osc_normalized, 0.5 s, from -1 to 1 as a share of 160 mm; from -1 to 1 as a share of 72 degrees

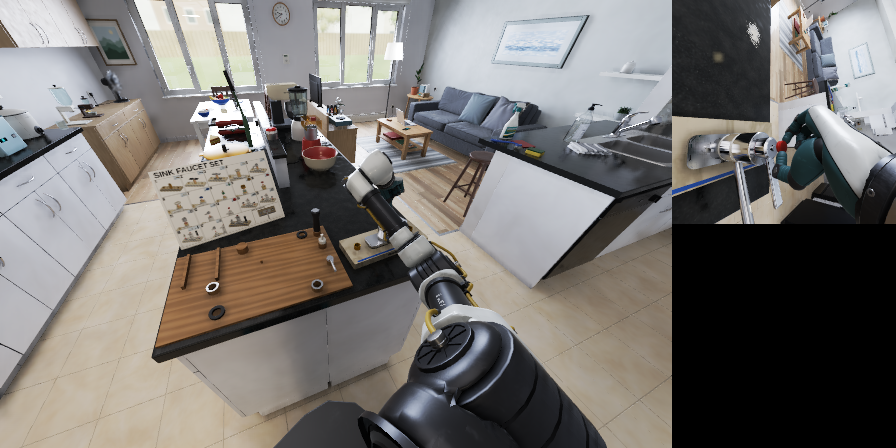R 407 -640 186, -33 -23 -92, 57 -82 1, 7, tips 17 29 107, 18 57 108, 6 45 64, -10 43 57, -22 41 52. Base. Head -42 38. Camera 58 -64 624, 58 -52 -63, -67 -74 0

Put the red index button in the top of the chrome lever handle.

[-0.009, 0.005, -0.086, 0.000, 0.000, 0.000, 0.91, 0.000, 0.000, 0.000, 0.000, 0.000, 0.000, 0.000, -0.007, 0.016, 0.003, -0.004, 0.016, 0.005, -0.006, 0.013, 0.000, 0.000, 0.000, 0.000, 0.000]
